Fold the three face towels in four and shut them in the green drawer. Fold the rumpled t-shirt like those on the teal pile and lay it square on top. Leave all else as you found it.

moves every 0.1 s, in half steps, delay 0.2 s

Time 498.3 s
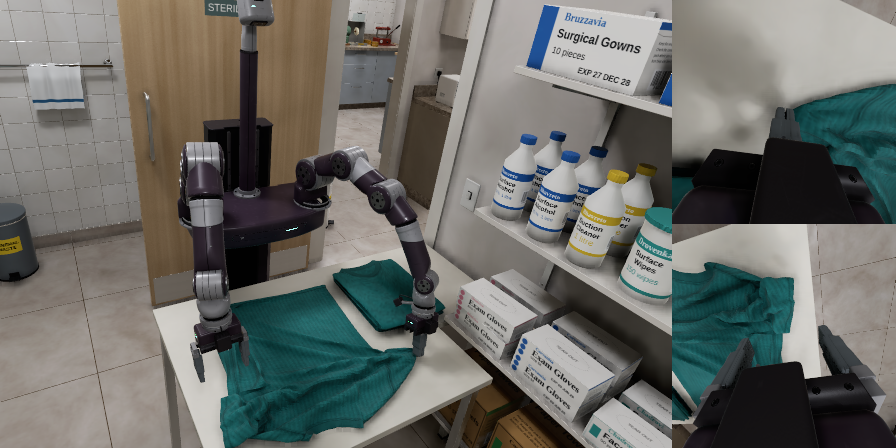C528 R462708445512599492414506449094e440600494 L593746510506597475419490442001e555639556

L498502498
hold
hold
hold
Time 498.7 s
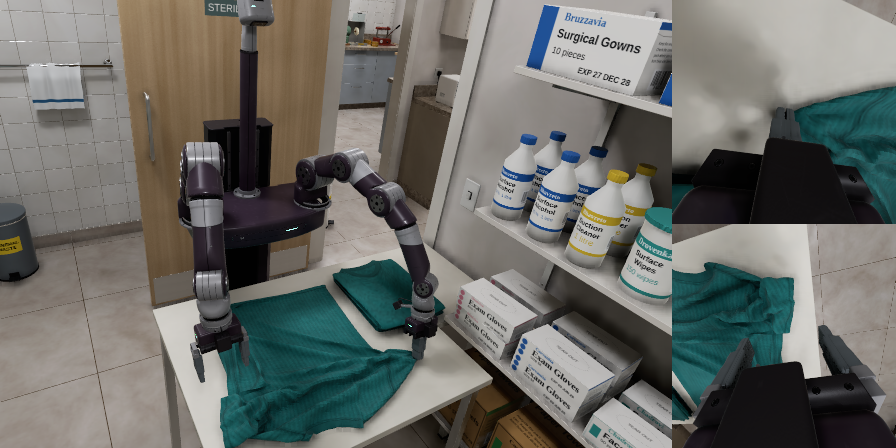C528 R462708445512599492414506449094e440600494 L593747509506597475419490442001e555640555

L498498502500500500534
hold
hold
hold
hold
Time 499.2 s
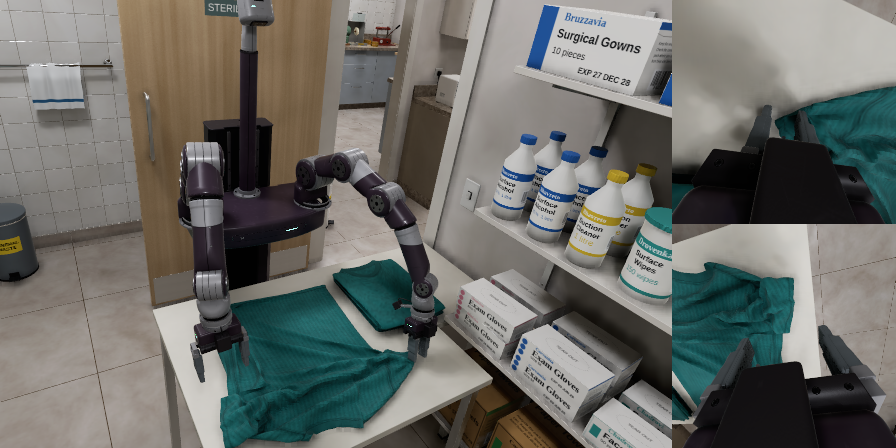C528 R462708445512599492414506449094e440600494 L593747509505597475419490442035e555640555

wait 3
R499496506 L499488504500500500540
R498496510 L501476504500500500540
R497496514502500500500 L501464506502502500540
R497494516502500502500 L499460508504502499526
R497494516502500502500 L501456506504500499500
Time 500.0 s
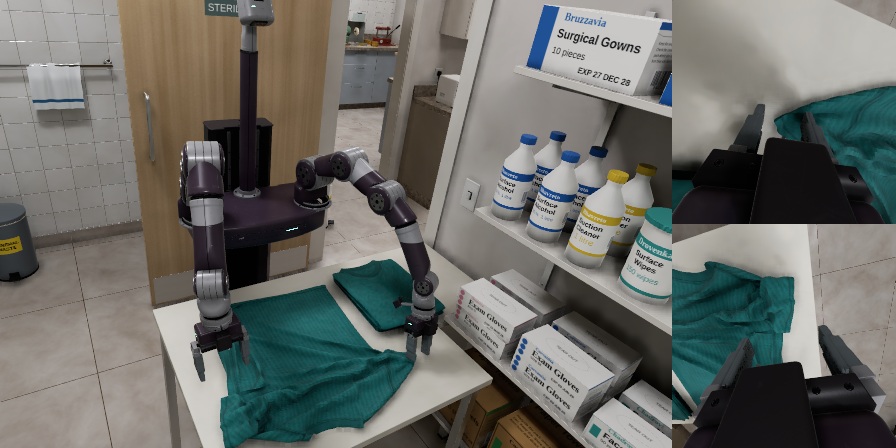C528 R462708446512599492414507449094e440599495 L593744509505597476419490442077e555636556

R499494518502498502500 L499456506504500501500
R498494522504498503500 L496456509506502501500
R495494526503500505500 L490456512508502501500
R494492531503500505500 L474454518510504502500
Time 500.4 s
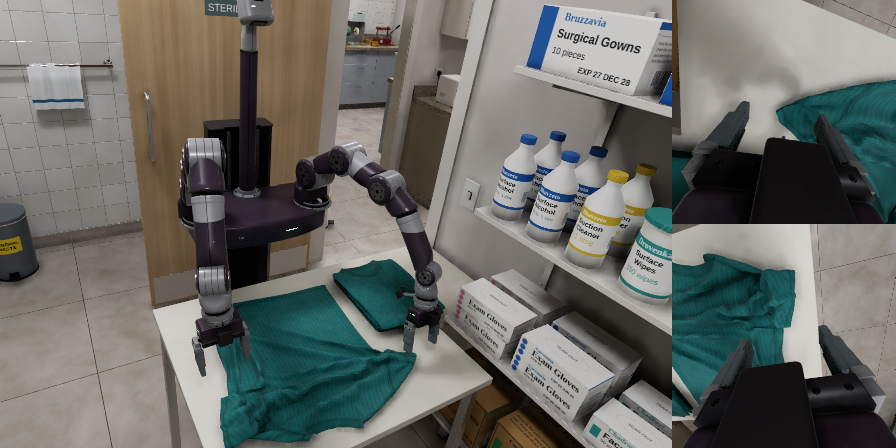C528 R462707450510599493414506449094e441597496 L593735511505598479419492442094e554628556

R495492538505500505500 L459454523511504504500
R494492544505500505500 L445454530511504504500
R493494548505500505500 L434454536511504504500
R493494550505500505500 L423452541511504504500
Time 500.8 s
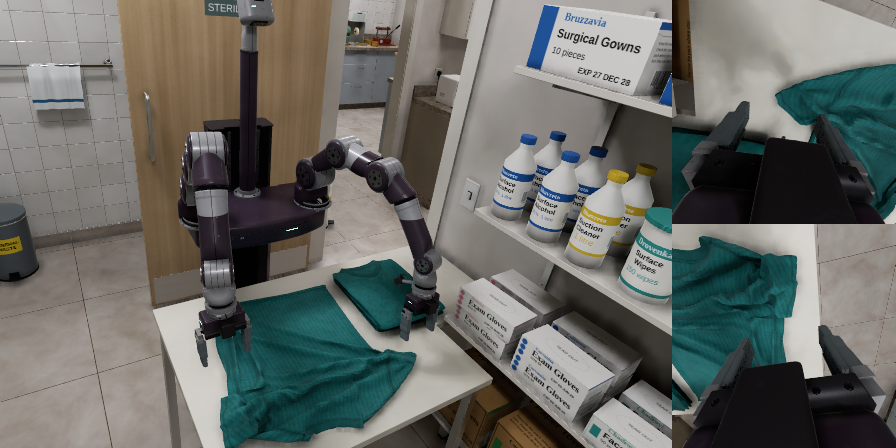C528 R461706456507600496414504449094e442594500 L587725515503599486418495444094e549617558

R493492550505500505500 L417452541511504504500
R494492552505500507500 L412452545513504505500
R494492554505500505500 L412454545513504507500
R494492554505500505500 L414454545511504506500
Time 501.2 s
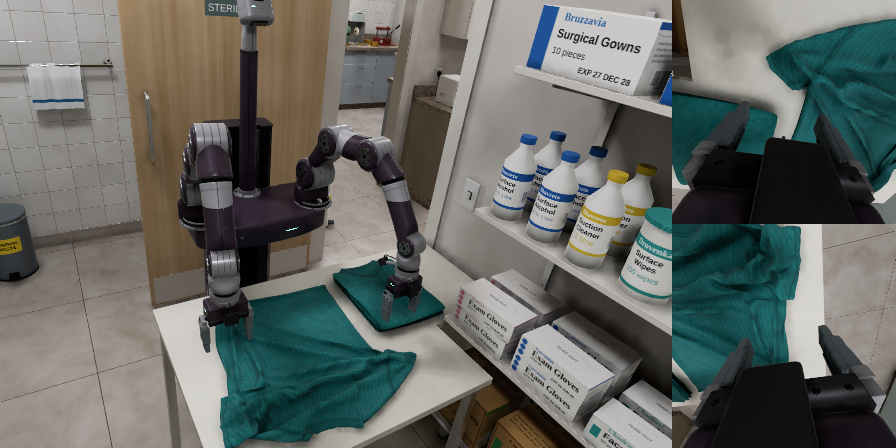C528 R460705466503600499414503449094e442591503 L573716522501600492416497446094e541606560

R493492550505500505500 L420456544511504504500
R495494540505498505500 L439464533509504504500
R497496528 L457474520507504503500
L478488510
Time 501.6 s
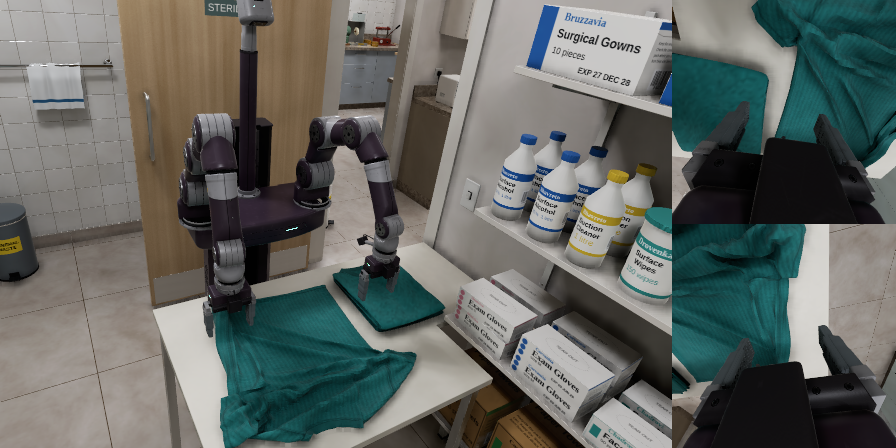C528 R459704477499600503414501449094e443587508 L555707531499600500415499448094e530594565

L493496503502500502500
hold
hold
R497498504
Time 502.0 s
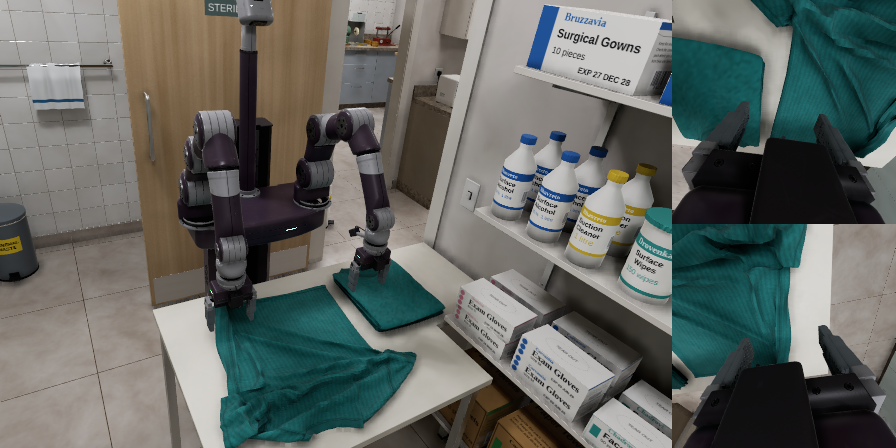C528 R459703480498600504414500449094e444586509 L549703534497600504414500449094e527591567

B493500500
B482499500
B470498500
B459498499
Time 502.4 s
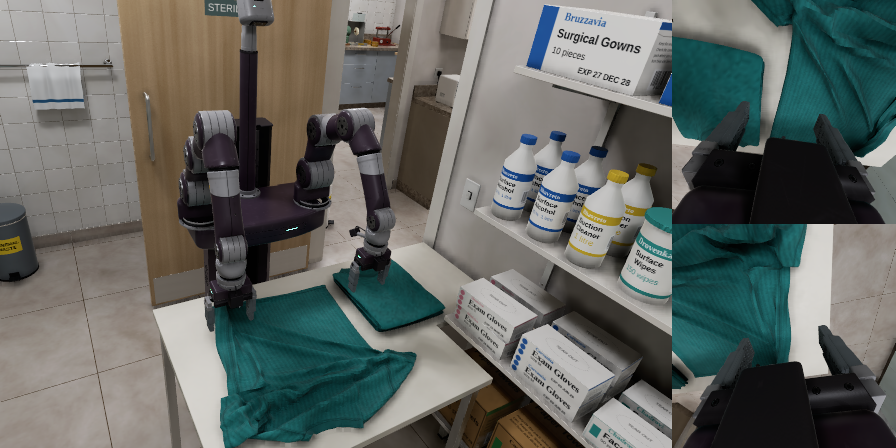C528 R459703480498600504414500449094e443586510 L549704534497600504414499449094e526591568

B449498499
B442497500
B439497500
B437497499
